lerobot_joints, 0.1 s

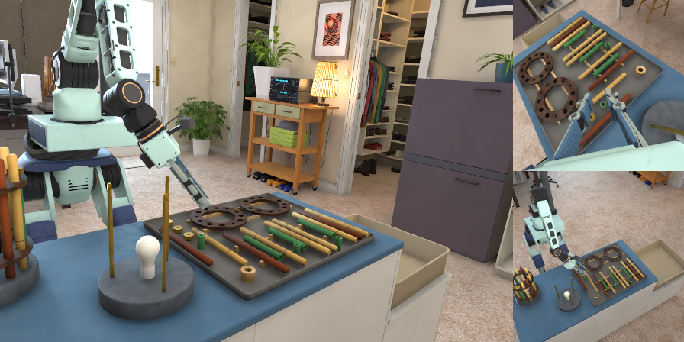R joints 1 38 -4 117 80 36 43, 536 114 838, 29 53 -80, 88 -48 0, 30. Torso joints 327. Base. Camera 1232 -363 1131, -71 66 -25, 67 74 7
{"j1.pos": 1.2, "j2.pos": 38.0, "j3.pos": -3.9, "j4.pos": 117.2, "j5.pos": 79.9, "j6.pos": 36.1, "j7.pos": 42.6, "grip.pos": 22, "t1.pos": 327.2, "forward.pos": 0.0, "left.pos": 0.0, "turn_left.pos": 0.0}

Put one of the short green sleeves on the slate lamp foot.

{"j1.pos": 3.1, "j2.pos": 44.3, "j3.pos": -1.4, "j4.pos": 116.3, "j5.pos": 87.6, "j6.pos": 34.0, "j7.pos": 32.9, "grip.pos": 22, "t1.pos": 327.3, "forward.pos": -0.2, "left.pos": -0.1, "turn_left.pos": 0.0}
